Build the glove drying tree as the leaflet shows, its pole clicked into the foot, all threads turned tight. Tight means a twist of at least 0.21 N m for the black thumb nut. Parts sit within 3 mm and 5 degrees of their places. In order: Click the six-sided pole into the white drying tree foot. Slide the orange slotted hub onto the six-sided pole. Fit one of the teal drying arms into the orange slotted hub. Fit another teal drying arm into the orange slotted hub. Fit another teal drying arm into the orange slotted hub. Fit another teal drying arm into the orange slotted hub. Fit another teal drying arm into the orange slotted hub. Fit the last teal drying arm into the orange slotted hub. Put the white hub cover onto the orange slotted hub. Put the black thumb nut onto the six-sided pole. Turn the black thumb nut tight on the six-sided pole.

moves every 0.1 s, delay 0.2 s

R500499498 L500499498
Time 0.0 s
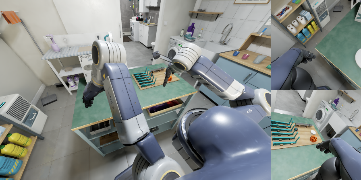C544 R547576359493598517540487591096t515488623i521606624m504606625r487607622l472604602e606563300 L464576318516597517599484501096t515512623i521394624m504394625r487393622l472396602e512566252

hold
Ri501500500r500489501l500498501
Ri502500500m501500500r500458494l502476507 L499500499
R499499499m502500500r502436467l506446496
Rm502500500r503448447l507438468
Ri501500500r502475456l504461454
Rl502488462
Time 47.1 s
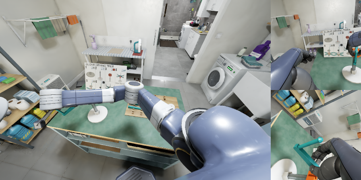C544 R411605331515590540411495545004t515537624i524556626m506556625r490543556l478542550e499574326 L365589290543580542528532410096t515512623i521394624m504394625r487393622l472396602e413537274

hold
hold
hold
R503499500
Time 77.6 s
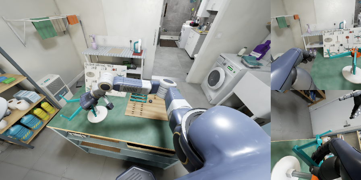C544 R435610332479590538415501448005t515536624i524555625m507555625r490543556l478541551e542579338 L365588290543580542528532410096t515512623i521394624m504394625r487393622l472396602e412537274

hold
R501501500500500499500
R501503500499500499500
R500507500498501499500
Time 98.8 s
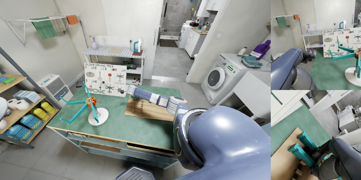C544 R509659396524597501516495599007t515534625i524556626m506557626r490540566l478539560e559600326 L365588290543580542528532410096t515512623i521394624m504394625r487393622l472396602e412537274

R501497499i497487494m499488494r500500497
R501493499r500500497l501500497
R499486499500499500500
R497478498500498500500i498487495r500500497l500500498e501490506
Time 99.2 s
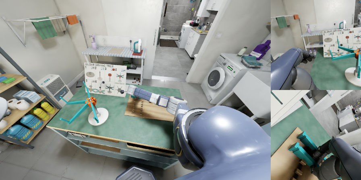C544 R509659396524597501516495599004t514537624i523556625m505556625r490540563l479539557e559600326 L365588289543580542528532410096t515512623i521394624m504394625r487393622l472396602e412537274

R491469495500496500500m500489495l500500498e502486508
R482461492500491499500r500500497l500500498e500485509
R475455489500487499500e497483511
R470452487500486500500r499501498l500501498e494480512
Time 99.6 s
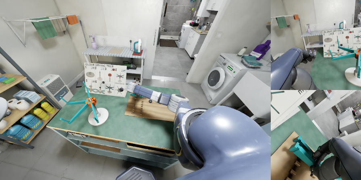C544 R507650395524597502512495599004t514537624i523556625m506556625r491540560l479539554e560597327 L365588289543580542528532410096t515512623i521394624m504394625r487393622l472396602e412537274

R468451486500485500500e491480512
R468450486499484499500e489479512
R469450486499484499500r500502499l500501499e487475513
R468451486500484500500e485474512
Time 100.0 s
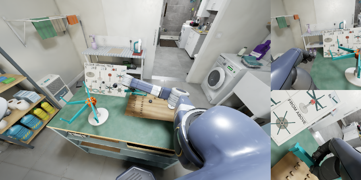C544 R494629390524597507491495599004t514537624i523556625m506556625r490540557l479540552e558589332 L365588290543580542528532410096t515512623i521394624m504394625r487393622l472396602e412537274

R466456485500483500500e483477510
R462464483500481500500e480482508
R457476481500478500500e478487506
R451489479500476499500e476493504
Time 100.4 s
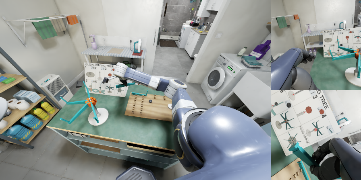C544 R480608384523597513466496594004t514537624i523556625m506556625r490542556l478541551e552578337 L365588289543580542528532410096t515512623i521394624m504394625r487393622l472396602e412537274

R448497478500474499500e473497502
R446500477500473500500e473497501
R450501479500475500500
R457503482500478500500
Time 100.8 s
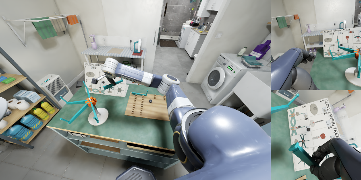C544 R458602376518596520435497576004t514537624i523556625m506556625r490542556l478541551e542574339 L365588289543580542528532410096t515512623i521394624m504394625r487393622l472396602e412537274

R469505486500483501500
R484507492501491501500
R495505497501497501500
hold
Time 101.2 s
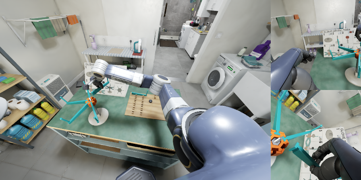C544 R439603368512596525414497551004t514537624i523556625m506556625r490542556l478541551e532574339 L365588289543580542528532410096t515512623i521394624m504394625r487393622l472396602e413537274

R502501500
hold
hold
hold
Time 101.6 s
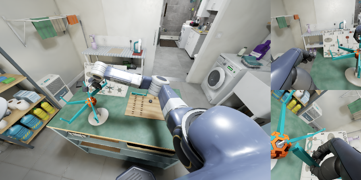C544 R437605368510596526412496548004t514537624i523556625m506556625r490542556l478541551e531575338 L365588289543580542528532410096t515512623i521394624m504394625r487393622l472396602e412537274

hold
R502499499
hold
R502499499
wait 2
R500503499
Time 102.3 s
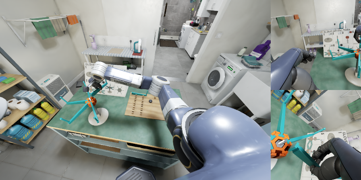C544 R437605368510596526412496548004t514537624i523556625m506556625r490542556l478541551e532575338 L365588289543580542528532410096t515512623i521394624m504394625r487393622l472396602e412537274

R500506498499499500500
R500507498
R501507499
R501506499
R501504500
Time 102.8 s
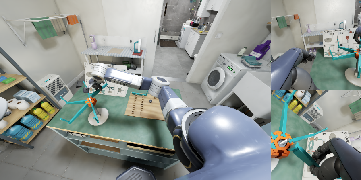C544 R437607368510596525412497548004t514537624i523556625m506556625r490542556l478541551e532576338 L365588289543580542528532410096t515512623i521394624m504394625r487393622l472396602e412537274

R501502500
hold
hold
hold
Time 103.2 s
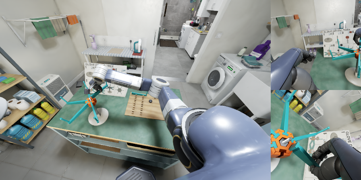C544 R437610368510596525412497548004t515537624i523556625m506556625r490542556l478541551e532578338 L365588289543580542528532410096t515512623i521394624m504394625r487393622l472396602e412537274

R501502498502500500500
R501504498504500500500t502524490i498488495m499488494r500501499l500501500
R501507498504500499500
R501509498503500499500e499500500
R501510498502500499500
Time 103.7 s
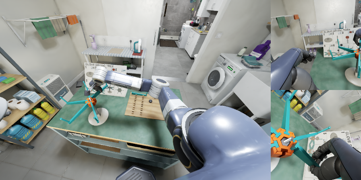C544 R437611367510596528412496547004t514537624i523556625m506556625r490542556l478541551e532578338 L365588289543580542528532410096t515512623i521394624m504394625r487393622l472396602e412537274

R501508499
R501505499501500500500
hold
hold
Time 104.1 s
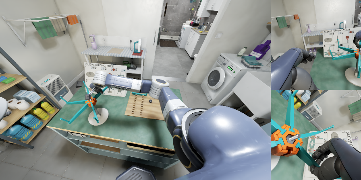C544 R437615367512594531412495547004t514537624i523556625m505556625r490543556l478542551e532579337 L365588289543580542528532410096t515512623i521394624m504394625r487393622l472396602e412537274

Rt502518494i499491497m500491496
Rt501506498i500497499m500497499
R501499499t500499500i500501500m500501500
Rt500498500i499502500m500502500
Rt500497500i500503500m500503500
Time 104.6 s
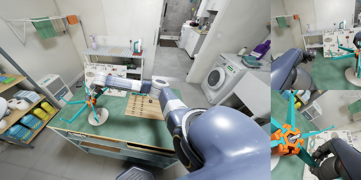C544 R437615367512594531412495547006t514536624i524556626m505557626r490543556l478542551e532580337 L365588289543580542528532410096t515512623i521394624m504394625r487393622l472396602e412537274

Rt500496500i500504500m500504500
Rt500494500i500507500m500506500r500498504l500498504
Rt501496500r500499503l500499503
Ri500503500m501503500r500498507l501498506
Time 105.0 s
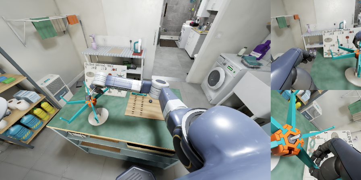C544 R437615367512594531412495547014t514532624i523560626m505561626r490543556l478542551e532579337 L365588289543580542528532410096t515512623i521394624m504394625r487393622l472396602e412537274

Rr500499504l500500503
Rl500500503
Rr500500502l500500502
R501498499
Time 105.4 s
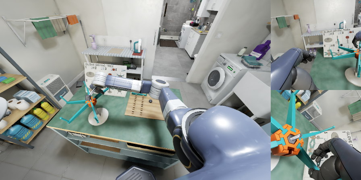C544 R437615367512594531412495547021t515529624i523565626m506565626r490540562l478540556e532579337 L365588289543580542528532410096t515512623i521394624m504394625r487393622l472396602e412537274

R501494499r500500502
R502488500500501500500r500500502l500500501
R509479503500504500500
R518473508499508500500r500500502
R532471516499514501500l501499501
